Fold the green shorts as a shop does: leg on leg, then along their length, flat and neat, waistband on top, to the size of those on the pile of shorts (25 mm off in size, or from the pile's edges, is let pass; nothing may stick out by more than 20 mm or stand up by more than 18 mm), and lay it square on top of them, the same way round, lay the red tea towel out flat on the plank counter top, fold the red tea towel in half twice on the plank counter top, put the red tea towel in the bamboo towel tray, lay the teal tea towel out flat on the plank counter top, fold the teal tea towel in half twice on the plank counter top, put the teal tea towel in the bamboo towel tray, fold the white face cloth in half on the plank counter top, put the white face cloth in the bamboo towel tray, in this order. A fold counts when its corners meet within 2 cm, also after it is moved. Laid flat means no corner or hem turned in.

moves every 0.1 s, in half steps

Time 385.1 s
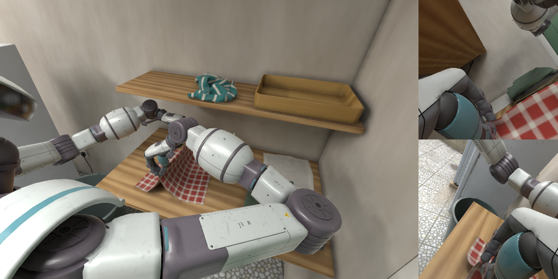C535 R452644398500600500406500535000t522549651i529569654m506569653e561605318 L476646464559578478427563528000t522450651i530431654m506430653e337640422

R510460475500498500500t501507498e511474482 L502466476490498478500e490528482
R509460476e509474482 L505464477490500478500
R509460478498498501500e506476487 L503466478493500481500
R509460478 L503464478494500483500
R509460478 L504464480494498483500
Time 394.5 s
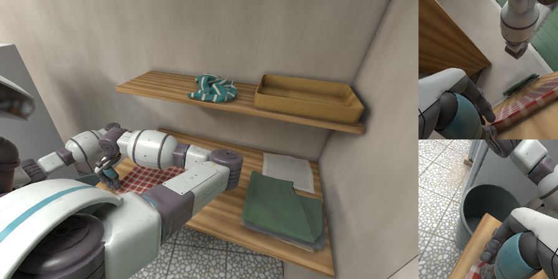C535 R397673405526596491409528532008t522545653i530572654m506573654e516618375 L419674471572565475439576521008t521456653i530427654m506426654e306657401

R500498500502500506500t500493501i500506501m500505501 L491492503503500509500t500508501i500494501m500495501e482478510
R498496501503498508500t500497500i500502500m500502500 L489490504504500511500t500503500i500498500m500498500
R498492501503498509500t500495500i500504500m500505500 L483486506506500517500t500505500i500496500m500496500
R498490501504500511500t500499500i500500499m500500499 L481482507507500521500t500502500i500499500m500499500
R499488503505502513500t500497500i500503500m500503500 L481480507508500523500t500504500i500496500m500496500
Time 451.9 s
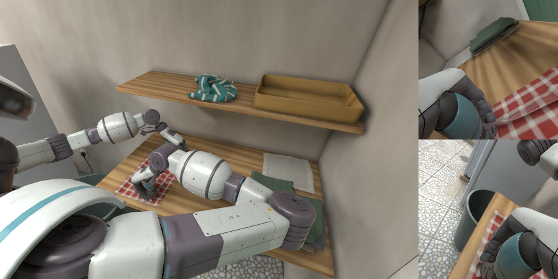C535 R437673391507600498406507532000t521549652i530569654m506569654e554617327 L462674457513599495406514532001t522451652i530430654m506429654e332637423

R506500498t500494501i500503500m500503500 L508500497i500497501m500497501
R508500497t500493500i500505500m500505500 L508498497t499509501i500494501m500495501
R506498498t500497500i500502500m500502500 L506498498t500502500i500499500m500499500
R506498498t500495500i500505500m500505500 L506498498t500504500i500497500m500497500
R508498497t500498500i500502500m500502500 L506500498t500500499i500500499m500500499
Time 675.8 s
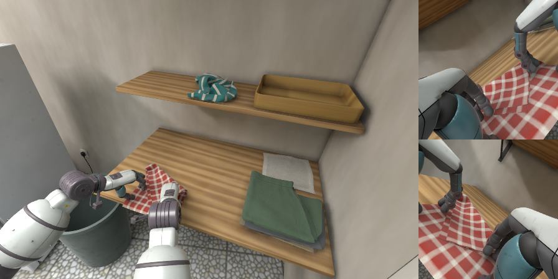C535 R466672380500595531498469595036t521530653i530586655m506586654e477662230 L425674394520595523437531428034t522469653i530415654m506414654e333666277

R498506488 L497502491
R496506489 L496502489
R497506491t500495501 L497502491
R497506492 L497502492t500503500
Rt500496500 L499502496
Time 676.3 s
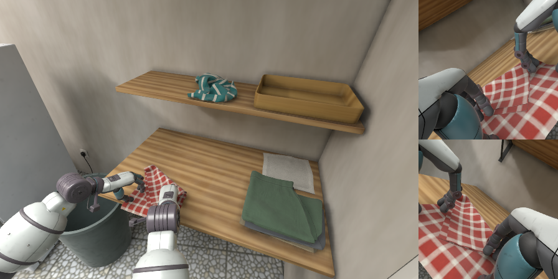C535 R465672378500595531498469595036t521530654i530586655m506586654e477662228 L424674391521595523437531428034t522469653i530415654m506414654e332666274

hold
L500502500
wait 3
Lt500503500
Rt501495501
hold
Rm500501500 Li500499500
R499498498 L500496500502500499500t499503501
R499488496504500501500i500501500 L499484498504500499500t499504501i500498500m500499500
R500480494509500501500t500495501m500501500 L500476494507500495500m500498500
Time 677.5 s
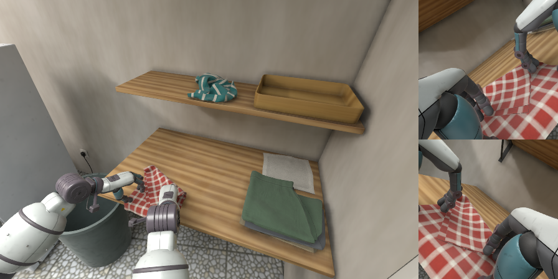C535 R465672377499595532498468595040t522527654i530586655m506587654e477663227 L424673391521595524437532429039t521473654i530414654m506414654e332666274

R500478489515500501500t499500500 L499476490509500490500t500499500
R497484480519500500500t499500500i500503500m500503501 L493486481514500487500t500500499i500497500m500497500e492506452
R495492472525500500500t500503499i500501500m500501500 L489492474519500483500t500498499i500499500m500499500e499508424
R494496466528502501500t500499499i500503500m500503500 L487496469521500482500t500503499i500497500m500497500e506508407
R493498462530502500500t500501500i500499500m499500500 L486498465523500481500t500501500i500499500m500499500e503504406
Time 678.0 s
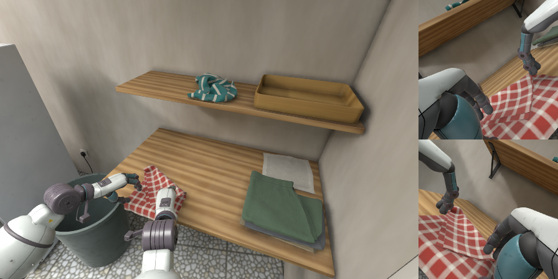C535 R464667373499588548499452588042t521527653i530589655m506589654e475664214 L423668387532587536442549434042t521473653i530411654m506410654e332668260

R493502462530500500500t500497500i500503500m500503500 L483500464523500481500t500504500i500496500m500496500e494500411
R491504463530500500500t500500501i500501500m500501500 L483504464522500479500t500501500i500499500m500499500e484496419
R494504464530500500500t500496500i500504500m500504500 L484504467522500479500t500504500i500496500m500496500e461492437
R493510467530500500500t500501500i500501500m500501500 L485510469523500481500t500501500i500499500m500499500e431488461
R495514468530500500500t500497500i500503500m500502500 L486514471523502481500t500504500i500496500m500497500e402482486
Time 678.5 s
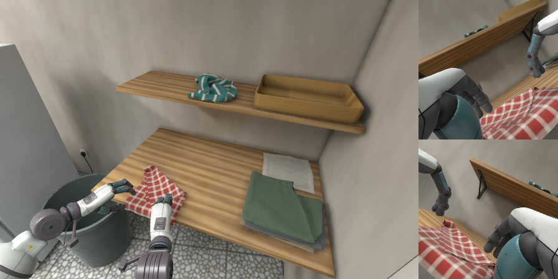C535 R462667364499572569499431572048t521524654i530592655m506593654e469663195 L419668379546572553453570446050t521477653i530407654m506406654e324667241

R493520468530500502500t500500499i500501500 L486518473522502479500t500501500i499500500m500500501
R494524470530500500500t500497500i500503500m500503500 L487522475521502480500t500504500i500497500m500497500
R495528474525500500500t501500500i500501500m500501500 L488526479519500483500t501501501i500500501m500499500
R497522480522500501500t500496500i500502500m500502500 L490524484516500486500t501504500i500496500m500496499e397464562
R499518485515500501500t500494500i500504500m500504500 L493520487511500490500m500497500e419468560
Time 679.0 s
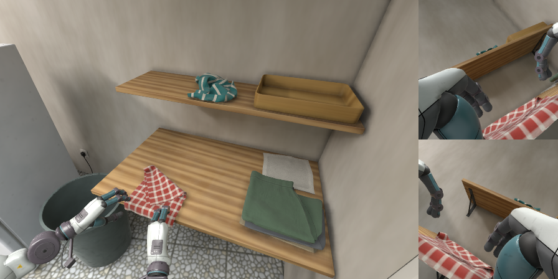C535 R461671357499553585499415553052t521522653i530595655m506595655e466661185 L417672373555553564465585460056t521480653i530404655m506403654e296659249

R499512492509500501500 L495512491506502494500t500503500i500497500e449478541
Ri500503500m500503500 Le479492518
R500502500 L500500500
L500500500500500500500
hold
hold
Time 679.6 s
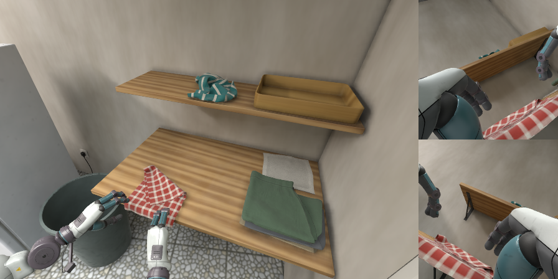C535 R461673357499550587499413550062t521517653i530599655m506599655e466661184 L416673372557550565467587463062t521483653i530401655m506401655e290657254

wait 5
L498502501
L498504501
L498506501499498503500e500500500
L498508501497498503500e503500497
L498510501497498503500e503500497
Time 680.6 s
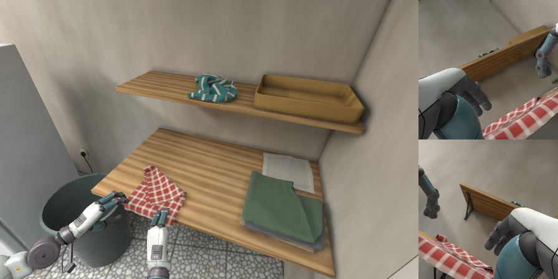C535 R461673357499550587499413550062t521517653i530599655m506599655e466661184 L415675372556551565466586461062t521483653i530401655m506401655e289656254

L497512503495498504500e503502497
L497516503495498504500e505502496
L498516501496500506500e504502494
L498518501494500506500e504502494
L499522498494500506500e506504494
